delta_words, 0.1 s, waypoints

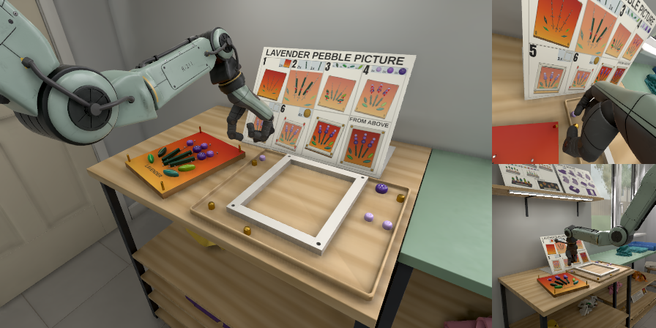R -17 354 694, -23 97 -3, 96 24 15, 13, tips 22 33 129, 23 80 131, 8 52 89, -13 48 79. Base. Camera 416, -3 52 85, 100 6 0

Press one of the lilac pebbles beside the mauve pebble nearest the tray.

R right 27 down 13 near 13 ccw 2 close 1t500499500i500500500m500500500r500500500 B500500500
